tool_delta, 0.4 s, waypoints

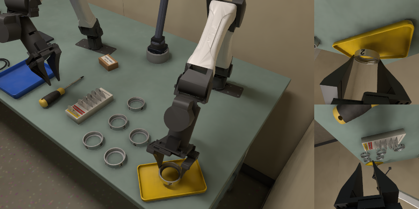R -332 539 678, 50 76 -42, 65 0 76, 30. L 48 623 400, -28 82 -50, 89 2 -46, 63. Camera 667, 1 69 73, 100 -1 0

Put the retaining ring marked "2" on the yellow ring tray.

R500500500499499500500 L508500512500500500495
